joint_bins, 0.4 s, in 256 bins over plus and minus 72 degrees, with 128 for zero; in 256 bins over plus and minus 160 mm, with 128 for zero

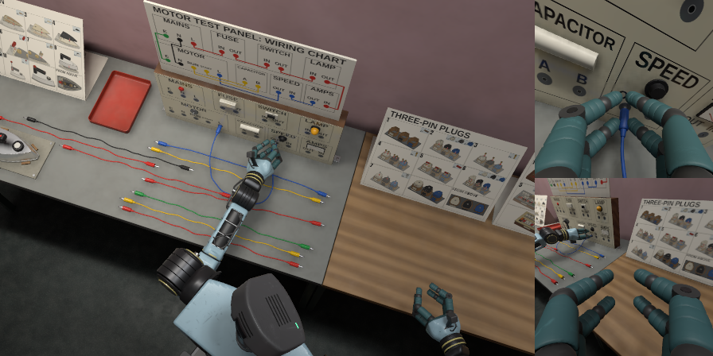R joints -20 49 31 118 114 -63 35, 448 -286 210, 55 78 -29, 82 -58 0, 22, tips 18 -19 131, 19 19 131, -19 20 131, -19 -19 131. L joints -2 2 8 105 -14 -29 131, 594 351 65, 93 26 -24, 34 -85 40, 3, tips 19 9 131, 19 -9 131, -19 -11 132, -19 11 132. Torso joints 661. Base. Camera -62 -97 1682, 32 22 -92, 61 -79 2

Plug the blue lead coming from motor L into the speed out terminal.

128 128 128 128 128 128 128 51 128 128 128 128 128 128 128 128 128 128 128 128 130 129 128 125 128 129 128 5 128 128 128 128 128 128 128 129 127 128 127 127 128 128 128 128
